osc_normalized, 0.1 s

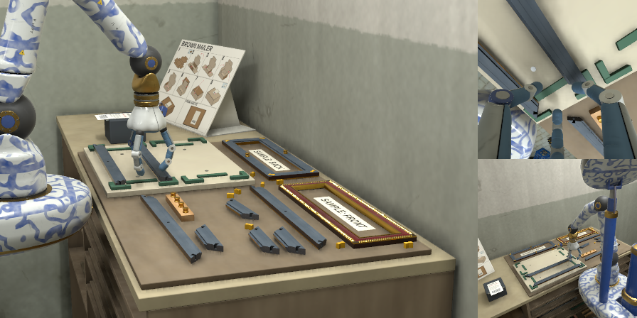R 369 56 69, -1 3 -100, 40 -91 -3, 54, tips 0 -35 147, 30 17 147, -31 18 147. Base. Camera 27 -1766 554, 29 92 -25, 95 -30 0

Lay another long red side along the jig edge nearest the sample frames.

[0.016, -0.183, 0.000, 0.001, 0.009, -0.298, 0.24, 0.000, 0.000, 0.000, 0.000, 0.000, 0.000, 0.000, 0.000, 0.000, 0.000, 0.000, 0.000]
